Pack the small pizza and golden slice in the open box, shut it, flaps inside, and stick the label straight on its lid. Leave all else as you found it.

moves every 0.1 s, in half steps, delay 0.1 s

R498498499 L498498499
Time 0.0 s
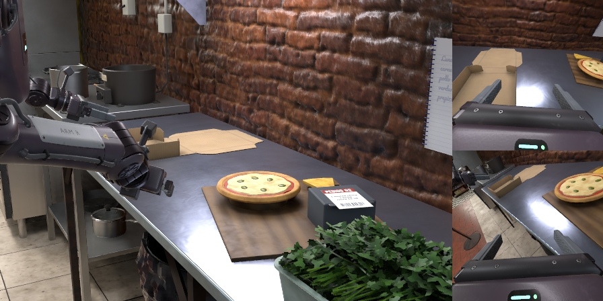C516 R455599530500549587596524487110e424539405 L414589659587537533536500407110e314557573

B502501505
B508504516
B516507532
B524511546
B529514558
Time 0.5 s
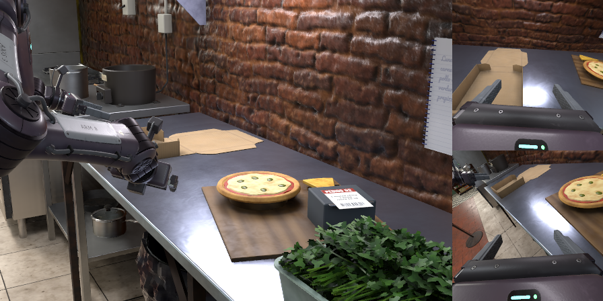C516 R457599538494549587597524494110e433539411 L407588664584537539542500409110e314557573

B533517565
B534517569
B534517569
B532516565
B528514557
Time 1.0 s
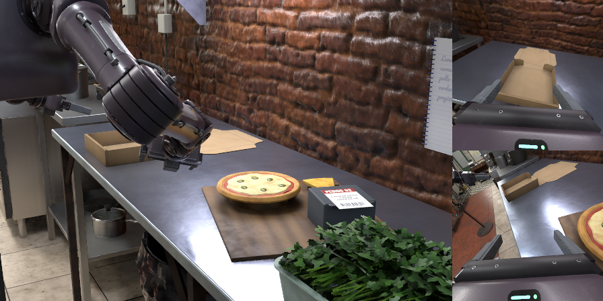C516 R464599576472549582595524518110e470539444 L383589686572538559563500423110e315557572

B522511546
B515508532
B508504516
hold
hold
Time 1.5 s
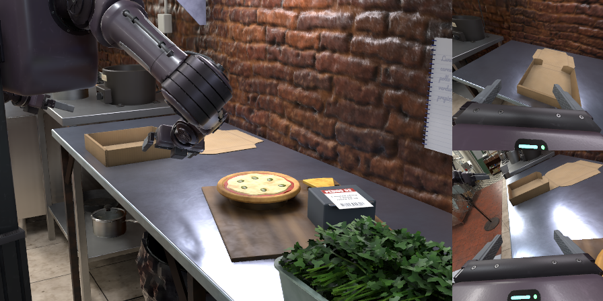C516 R461599596462549578592524530110e488539469 L367589694564537567573500431110e315557572

hold
hold
hold
hold
R498500499 L498500499
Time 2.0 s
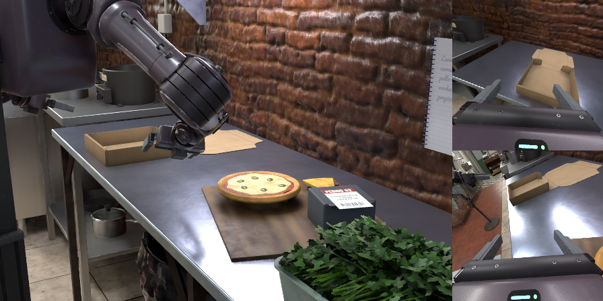C516 R462599595462549578592524530110e488539469 L368589693564537567573500431110e316557572

hold
hold
R520494500491510511470 L519492495494498499500
R541488500482520522500 L543486492487496499500
R560482502473530532500 L564480489483496499500
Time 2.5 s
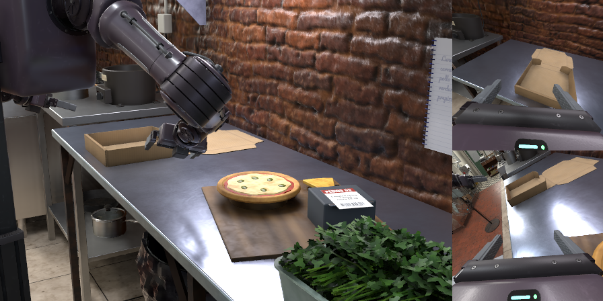C516 R465598595463551578592531524110e488539469 L371588693563539567573497432110e316557572

R573480503465536539500 L576476485481494498500
R577480503465538541500 L579474484479494498500
R575480502466540542500 L579472484477494499500
R574480501466542542500 L577472483477492499500e512526553
R573480503465544539500 L577474483478492499500
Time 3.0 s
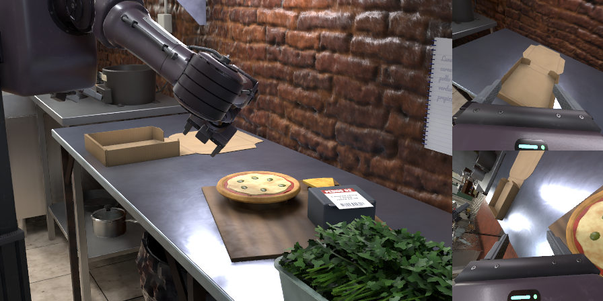C516 R485593596468562572574563479080e492537473 L392581689560551561577483438110e317561579

R575480502466546538500 L578474481478492499500
R575482502469546537500 L578474481478492499500
R574484501469548537500 L578474481477492499500
R574484501470550535500 L579474480477492499500e543516621
R575486504470552533500 L577472479478490499500e557506636
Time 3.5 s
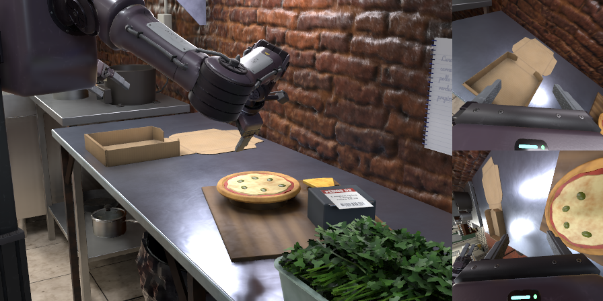C516 R506589597474573564529569434080e498540482 L415574685556563554581471450110e322568602

R573488503473552532500e528498551 L575470478478490499500e548474660
R565488500475546528500e530480541 L568474479480492500500e540444664
R557488499479542524500e531468535 L558478482480492500500e533416654
R552490501480540520500e528468532 L552478481483492499500e526392640
R545492498484536517500e522472529 L543480482485492500500e527388614
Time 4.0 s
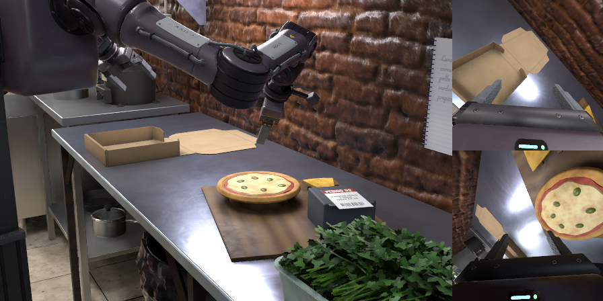C516 R525586598480581555478551417080e505537493 L434567680552572547585463462110e334558642

R540492498487532514500e519476528 L538484484485492500500e535400585
R539494500487530514500e518478530 L540484483485494500500e541412566
R539494500487532514500e519478532 L542482483487494499500e549420554
R539494500487532514500e517478531 L542482483487494499500e552426542
R539494500488532512500e516476533 L540482483487494501500e555434535
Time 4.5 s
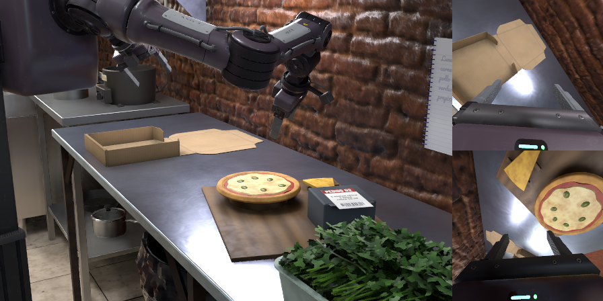C516 R537584598485585550446535423080e510529500 L446563676548577542588460474110e343531665

R543494501488534512500e515474537 L543480482487494501500e561436526
R554494502485544515500e517468547 L553476477484492502500e573430523
R563494501481554518500e519458561 L566472474481488503500e590426519
R572494501480558520500e516452568 L571470472481486505500e594428504
R574494500481560518500e511454579 L572468470481488503500e591434496
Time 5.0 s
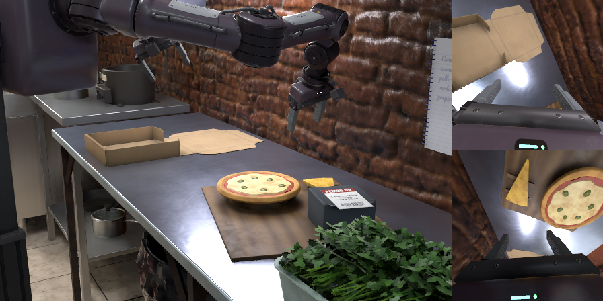C516 R552583599490590542415514449080e514521510 L461558671543584533590458489110e361512673

R564494499483552514500e504458580 L562472472484490502500e577450494
R544494499487540510500e498462571 L546476479486490503500e558466486
R522492499493524506500e499476552 L521486487491494500500e535482494
L502492494
hold
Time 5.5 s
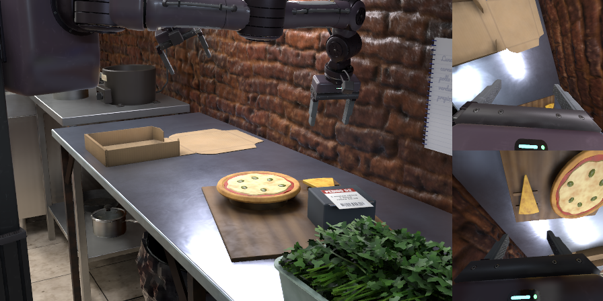C516 R566582600494594534401499483080e515510526 L474552666538589526592460501110e379499671

R494498499499500497500
L498500499
R496500498500500500500
hold
hold
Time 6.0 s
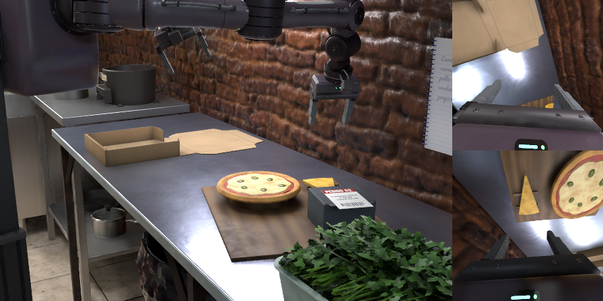C516 R566582600494594534401500483080e515510526 L474552666539588526591459501110e379499671

hold
R492496499
R490496498 L494498499
L494498499
L494498498
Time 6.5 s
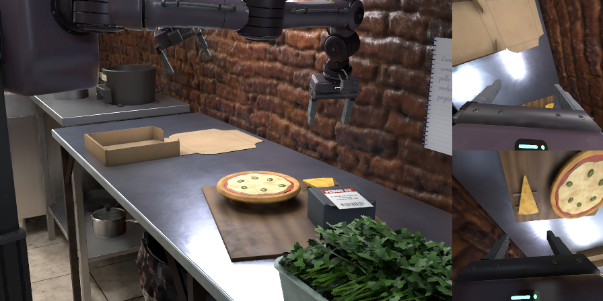C516 R565582599494594534401500483080e515511525 L474552666539588526591459501110e378499671

hold
hold
hold
R494504498e500506511 L496506500e504506500
R494518498e500522511 L496520500e504520500
R494534498e499538513 L498534499e504538500
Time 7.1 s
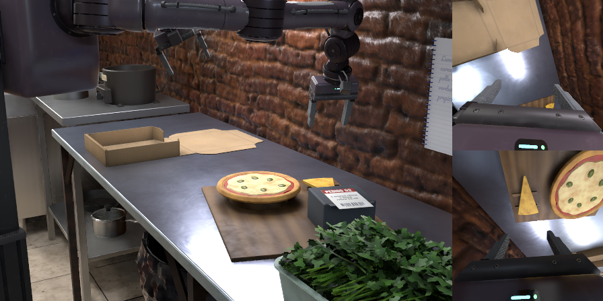C516 R565583599494594534401500483080e515511525 L473554666539588526591459501110e378500671

R496546500e498546514 L498546499e504548500
R496554500e498548514 L498554499e503552499
R496552500e499548513 L496552500e503550499
R494544498e499546513 L496544500e503548499
R494536498e499542513 L496536498e504542500
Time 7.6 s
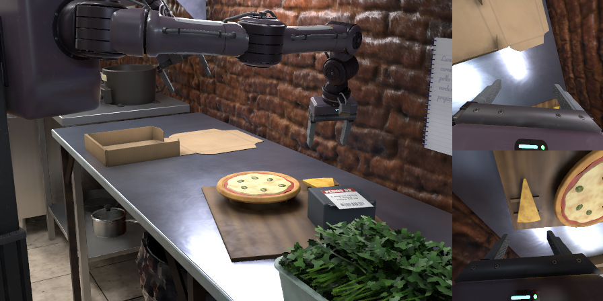C516 R565597600494594534401500483080e515523525 L474567666539588526591460501110e378512671

R494526498e500536511 L496526498e505536498
Re499520513 L496512498
hold
hold
hold
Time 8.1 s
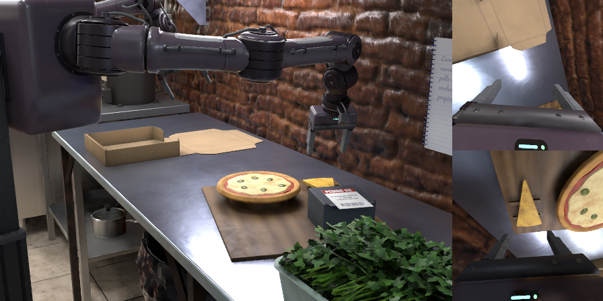C516 R565602599494594534401500483080e515530525 L474572666539588526591459501110e378518671

hold
R496518498
R494538498e497508512
R493554497e497514512
R493562497
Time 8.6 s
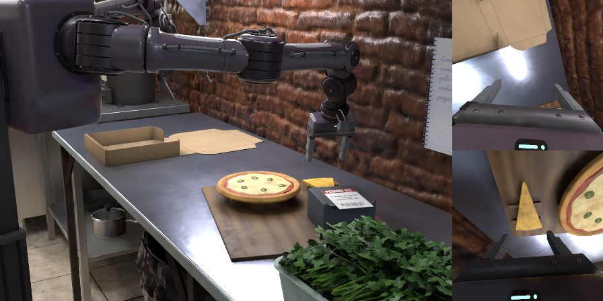C516 R565607599494594534401500483080e515531525 L474572666539588526591459501110e378518671

R491562496500498500500
R493554497
R494542499
R494532499
R494524498
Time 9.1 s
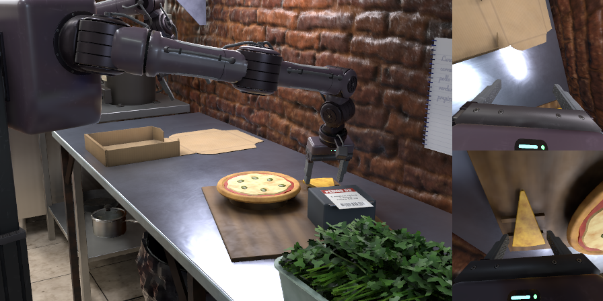C516 R564623599494594534402500482080e514538527 L474572666539588526591459501110e378518671

R496516498
R496508498
hold
hold
hold
R494496498501500498497
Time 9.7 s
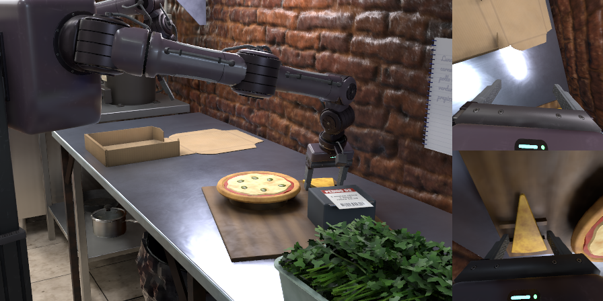C516 R564626599494594534402500482080e514540529 L474572666539588526591459501110e378518671

hold
R494498498500500500500
hold
hold
R496498500500500500497
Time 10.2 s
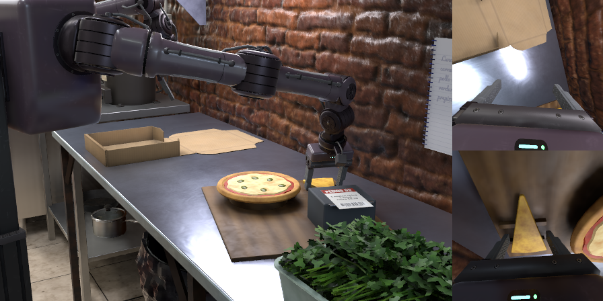C516 R564626599494594534402500482077e514540528 L474572666539588526591459501110e378519671

hold
R494498498500500500497
hold
R494498498500500500497
hold
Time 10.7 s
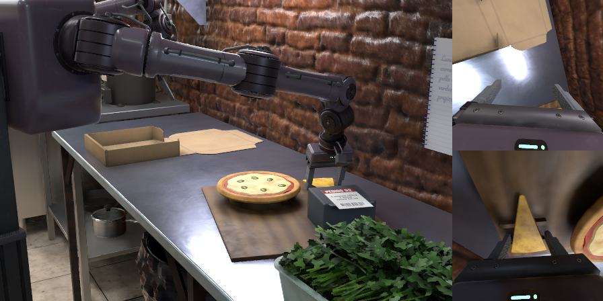C516 R564626599494594534402500482071e514540528 L474572666539588526591459501110e378519671

R496498498500500500497
hold
R496496498500500500497
hold
hold
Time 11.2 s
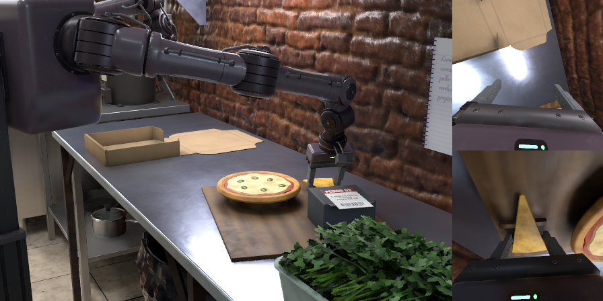C516 R564626599494594534402500482065e514540529 L474572666539588526591459501110e378519671

R494488498500500500497
R494470499
R494450499
R492434499501500498497
R477430492
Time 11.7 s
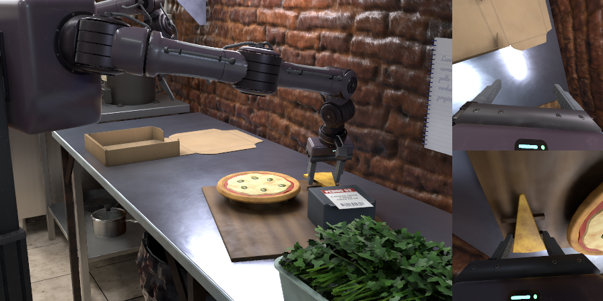C516 R564620599494594534402500482062e514537527 L474572666539588526591459501110e378519671

R454438486
R430456480500500500497
R413478475
R406492475e493502436
R404498476499500502497e490500443
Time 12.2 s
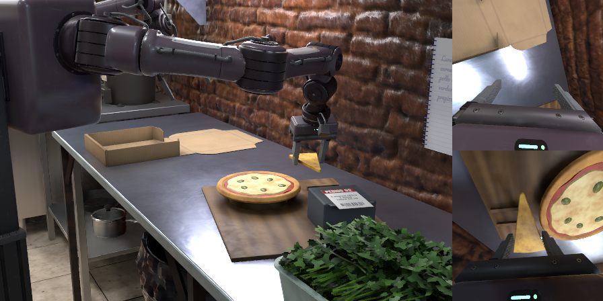C516 R551607595495594534402501482060e515534509 L474572666539588526591459501110e378519671

R401498477e489498450
R402500475e488502453
R412498477
R426498481
R451498487
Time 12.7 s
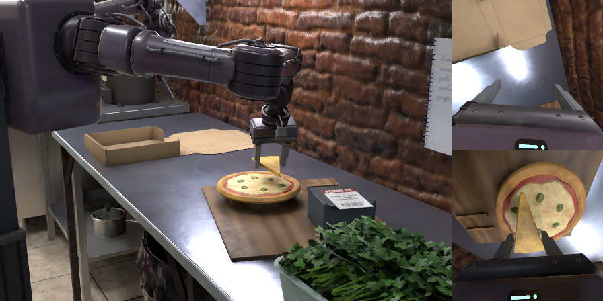C516 R526607588495594534402501483058e512534493 L474572666539588526591459501110e378519671

R478500495
R494500499
hold
hold
hold
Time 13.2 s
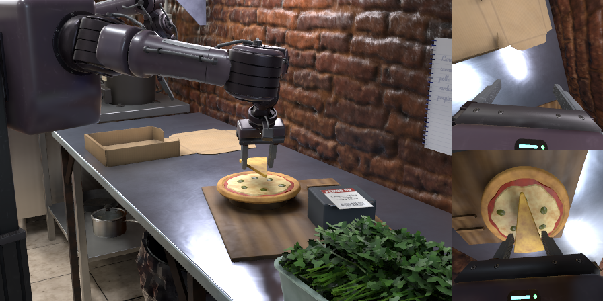C516 R520607586494594533402500482058e511534491 L474572666539588526591459501110e378519671

hold
R500496500
hold
hold
hold
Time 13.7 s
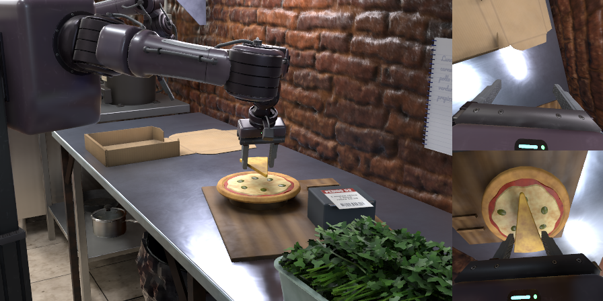C516 R520607586494594534402500482058e511534491 L474572666539588526591459501110e378519671

hold
R496504498
R496512498
R498518499
R497522501
R497524501
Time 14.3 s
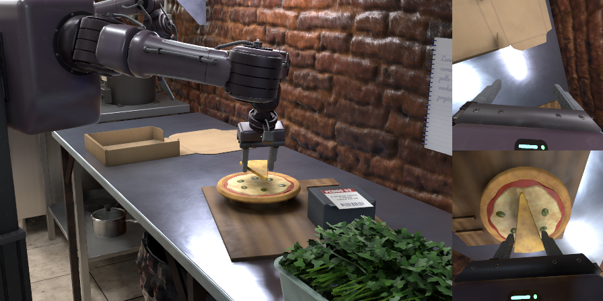C516 R520610586494594534402500482058e511535491 L474572666539588526591459501110e378519671

R497522501
R498518499
R498514499
hold
hold
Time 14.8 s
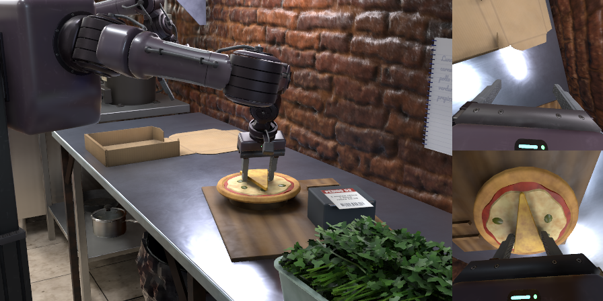C516 R520616587494594533402500482058e511537492 L474572666539588526591459501110e378519671

hold
R496498498500500500518
hold
hold
hold
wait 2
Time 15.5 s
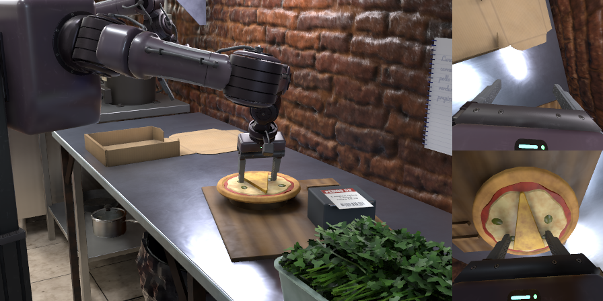C516 R520616587494594533402500482076e511537492 L474572666539588526591459501110e378519671

R498488499 L505502483493498501500
R498470499 L521508457483494504500e538478488
R498450499 L540516428473488506500e560458478
R498434499 L553520403466484507500e575452467
R499430497 L553520399466484509500e576458461
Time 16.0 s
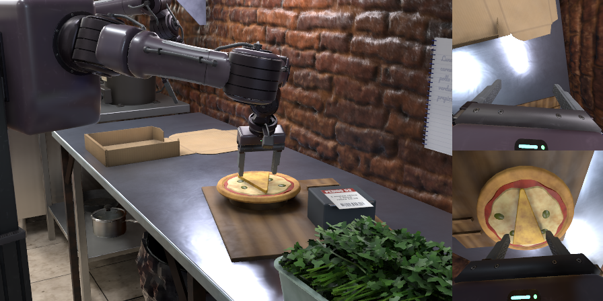C516 R520610587494594533402500482076e511535491 L479574657535592517592463510110e385514669

R501436494500498500500 L543516416472488510500e565464461
R500456496 L528510447481492505500e542480473
R496478498 L510502478491496500500
R495494502
hold
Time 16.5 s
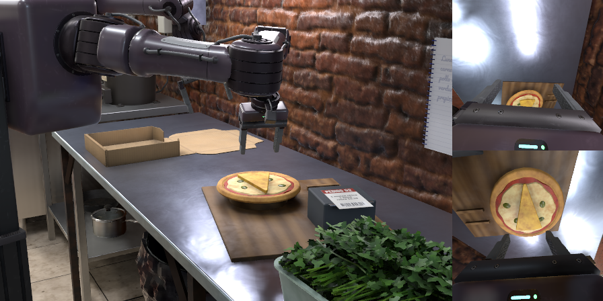C516 R521597586494594534402500481076e511531490 L490578639529596500592472527110e399506661

hold
hold
hold
R499500497 L498498499
hold
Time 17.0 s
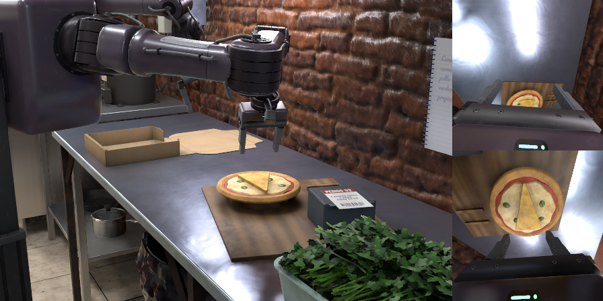C516 R520597586494594534402500481076e511531490 L489578639529596500592472527110e399506662

hold
hold
R506506481500494500534 L510520476492496503500e524496484
R516512459500486500500 L523542451484492506500e543508475
R526520439500480500500 L537560431479490508500e560532467
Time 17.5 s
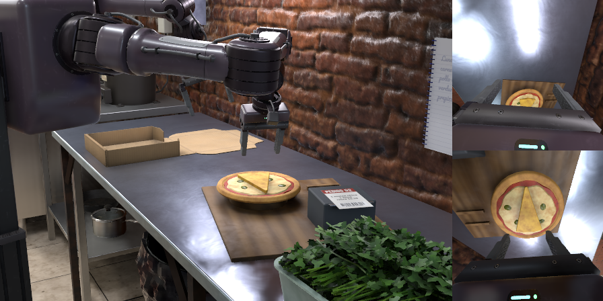C516 R522598583492594533402500478076e511531489 L491581636527596497592475530110e401506660

R535524430501476498500 L543574416474486510500
R536524426501474498500 L547578411470486513500
R534524427500476500500 L543574416470486513500
R526520439500480500500 L535564430476488509500
R518514453500484500500 L526548446483492508500
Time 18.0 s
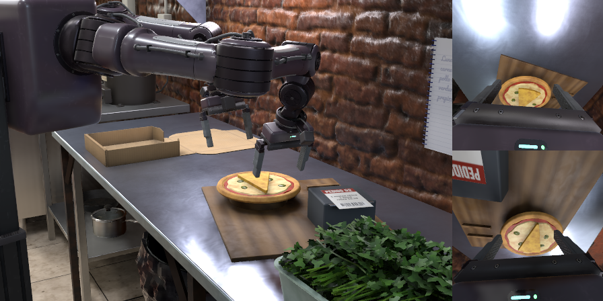C516 R532605564485594531410500457110e506530479 L504601614518595475589495545110e418519649

R507506475500490500500 L511524470489496504500
hold
hold
hold
hold
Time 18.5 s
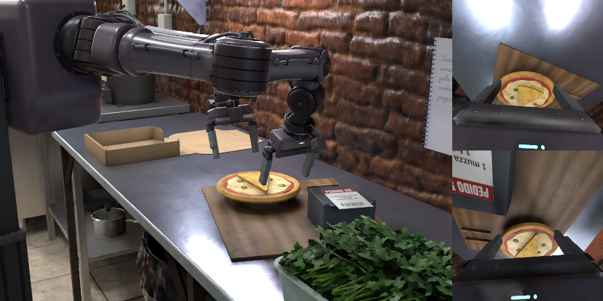C516 R534606559483594530412500452110e505530477 L507606608516594469588500548110e423525643

hold
R498496499
R497496501
hold
hold
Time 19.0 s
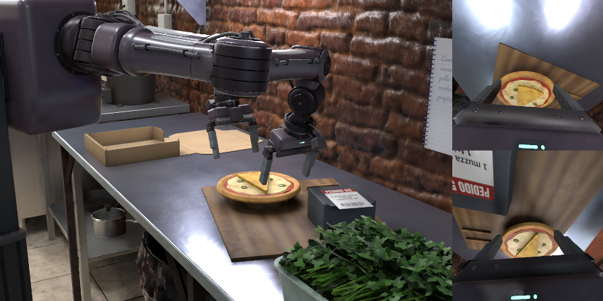C516 R534606560483594530412500452110e505530477 L507606608516594470588500547110e423525643

hold
hold
R496512498496500498500 L496514500504498502500
R496528498493500495500 L496530500507498503500
R496544500492500494500 L494544498509500504500
R494556499491500496500 L494552499509500504500
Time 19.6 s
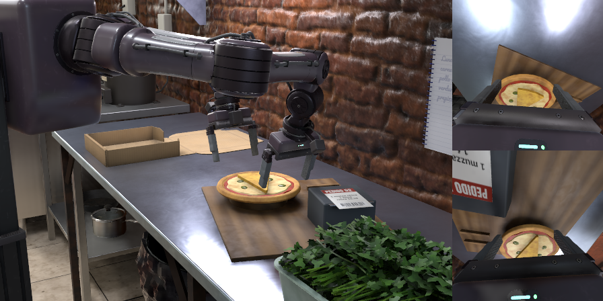C516 R534609560485595528412500452110e505530478 L507610608515595472588500548110e424526642

R494554499493500497500 L494554499507500503500
R494546499 L496548498504500502500
R495540502499500497500 L497540497
R491534505e508506517 L498534495
R492518509 L500520491
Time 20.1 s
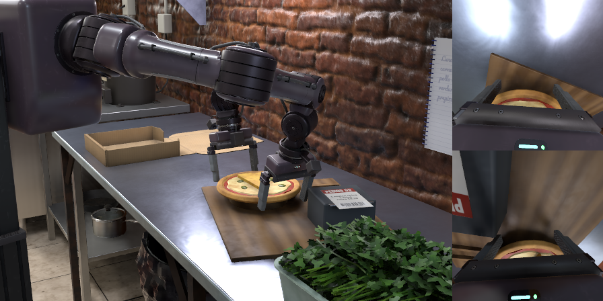C516 R533623560487596523412500452110e507534482 L507623608512597477588500548110e427532636

R493504510 L500506489
R493500506
hold
hold
hold
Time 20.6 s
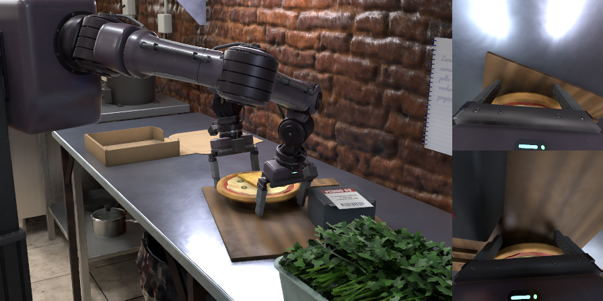C516 R532626561488596523412500452110e508534483 L508626606512597477588500548110e428534634

hold
hold
L495496502
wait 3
R498498499500500500484 L496498498500500500484
hold
hold
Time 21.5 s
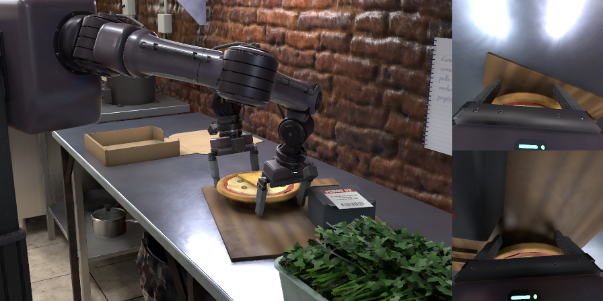C516 R532626561488596523412500452110e508534483 L507626606512597477588500548110e428534634

hold
hold
hold
R495498502 L496498498
R493498506 L498498495
R491496511 L500498489
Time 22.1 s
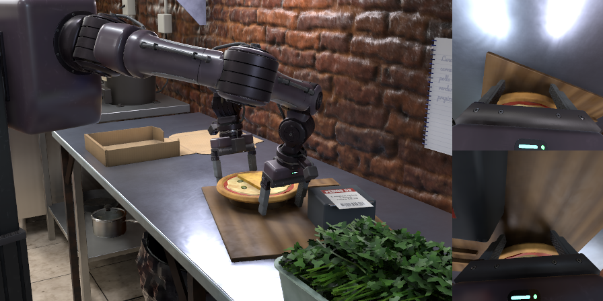C516 R532626561488596523412500452094e508534483 L508626606512597477588500548094e428534634

R487494516 L503496484
R486488518 L506488481
R486476518502496501500 L506476481
R486464518 L505464478
R484456517 L505456478
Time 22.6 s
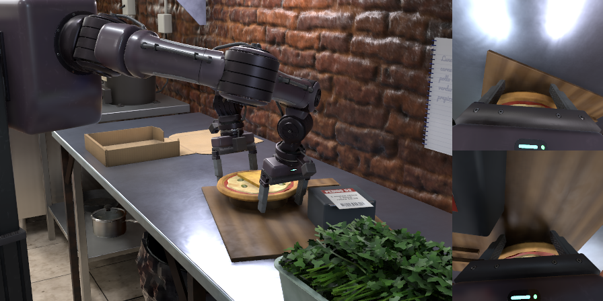C516 R532624562489597522411500454094e508534484 L508625606511597478588501548094e429533633

R484458517 L505456478
R486466518 L505464478
R486476518 L504476480
L504486480
hold
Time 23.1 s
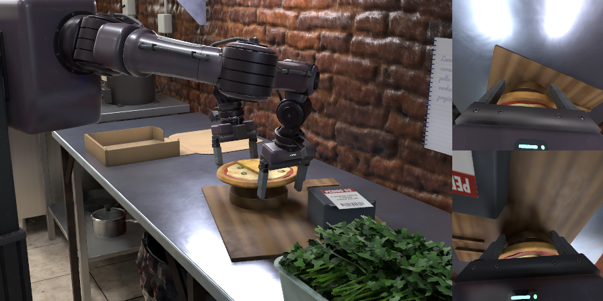C516 R532616563489597521411500454094e508532483 L508616605511597479588501548094e429529634

hold
hold
R483488523507496503500 L501488492493502495500
R476482535511498505500 L495482502490502493500e487494520
R458482556511500505500 L480480526488504493500e472492545
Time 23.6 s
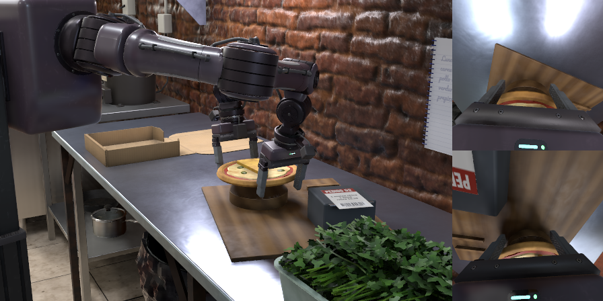C516 R531615564488597523411500454094e508532483 L508616605511597478588501548094e429529635

R439486574509500504500 L464482548490506493500e462496558
R431488583507500503500 L457486560493506495500e461492555
R430490585506502502500 L454488561495506496500
R431490583506502502500 L454490561494506498500
R430490581506500502500 L457490560494506498500
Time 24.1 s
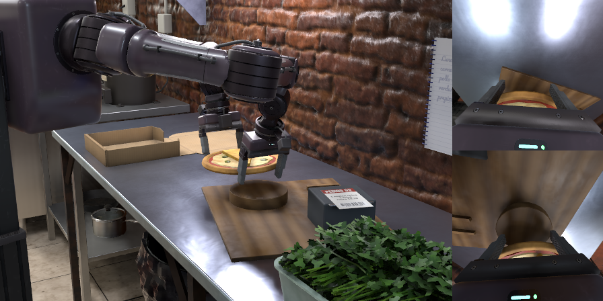C516 R519613580487595528409500458094e510534490 L498613621513595472590500544095e417526650

R432488582506500502500 L456490561494506498500
R431488583506502502500e515514565 L455490563494506498500
R431490583506502501500e513512571 L455490563495506496500
R433488584506502501500 L456488566495506496500
R435488585506502502500 L460488568496508498500
